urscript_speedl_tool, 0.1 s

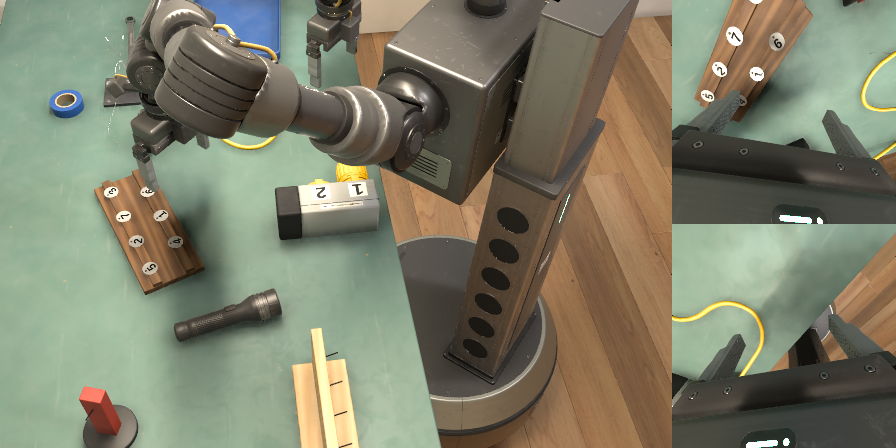R 4 960 1164, 0 100 0, 57 0 82, 110. L -252 928 875, 0 100 0, 60 0 80, 109. Base. Camera 1044, 1 78 63, 100 -1 0

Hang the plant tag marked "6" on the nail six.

speedl(in_tool([0.000, 0.000, 0.000, 0.00, 0.00, 0.00]), a=5) # right
rq_move(0) # right
speedl(in_tool([0.117, -0.057, 0.055, 0.00, 0.01, 0.67]), a=5) # left
rq_move(95) # left
set_base([0.000, 0.000, 0.00])
